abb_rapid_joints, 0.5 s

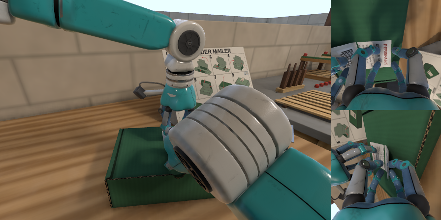R joints 16 -5 -45 108 157 81 81, 441 12 861, 75 15 -64, -58 61 -54, 20, tips 0 -17 123, 14 0 122, 0 17 122, -15 0 123. L joints 84 18 -85 66 81 -74 -56, 526 28 855, 12 2 -99, 53 84 9, 40, tips 0 27 123, 25 0 123, 0 -27 123, -26 0 123. Torso joints 450. Base. Head 7 25. Camera 167 12 1075, 90 12 -42, 13 -99 0
T_ROB_R: MoveAbsJ [16.2,-5.1,-44.8,108.4,156.6,81.2,80.6], vmax, fine, tool0;
T_ROB_R: g_MoveTo 20.0;
T_ROB_R: Set_thumb [0.0,-16.7,122.7];
T_ROB_R: Set_index [14.3,0.0,122.0];
T_ROB_R: Set_middle [0.0,16.7,122.5];
T_ROB_R: Set_ring [-15.1,0.0,122.5];
T_ROB_L: MoveAbsJ [83.8,17.9,-85.2,66.4,81.3,-74.0,-56.0], vmax, fine, tool0;
T_ROB_L: g_MoveTo 39.6;
T_ROB_L: Set_thumb [0.0,26.5,123.2];
T_ROB_L: Set_index [25.4,0.0,123.4];
T_ROB_L: Set_middle [0.0,-26.5,123.4];
T_ROB_L: Set_ring [-26.3,0.0,123.0];
Set_torso [449.5];
Set_base [0.0,0.0,0.0];
Set_head [7.3,25.0];

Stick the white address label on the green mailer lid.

T_ROB_R: MoveAbsJ [16.2,-5.0,-44.7,108.6,156.7,81.4,80.5], vmax, fine, tool0;
T_ROB_R: g_MoveTo 25.0;
T_ROB_R: Set_thumb [0.0,-19.5,122.6];
T_ROB_R: Set_index [26.4,0.0,123.4];
T_ROB_R: Set_middle [0.0,18.7,123.5];
T_ROB_R: Set_ring [-18.1,0.0,122.5];
T_ROB_L: MoveAbsJ [83.5,17.8,-85.5,66.1,81.0,-73.7,-56.1], vmax, fine, tool0;
T_ROB_L: g_MoveTo 41.7;
T_ROB_L: Set_thumb [0.0,26.7,123.3];
T_ROB_L: Set_index [29.6,0.0,124.4];
T_ROB_L: Set_middle [0.0,-28.7,124.7];
T_ROB_L: Set_ring [-26.8,0.0,122.6];
Set_base [0.1,0.0,0.0];
Set_head [7.3,25.2];
